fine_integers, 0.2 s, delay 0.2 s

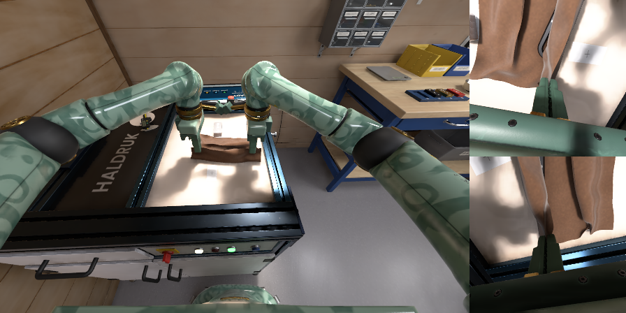R 524 -58 954, -8 1 -100, 100 -4 -8, 2. L 531 124 951, -9 0 -100, -100 3 9, 2. Base. Head 0 49. Camera 162 0 1326, 66 0 -75, 0 -100 0
52358,-5822,95417,-22149,-21347,780,184,53068,12403,95100,21440,-22091,-961,191,0,0,0,4,8501

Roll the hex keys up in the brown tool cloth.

53243,-5794,95090,-21736,-20963,1611,0,53816,12414,94855,21085,-21724,-1652,118,18,0,-2,20,8507
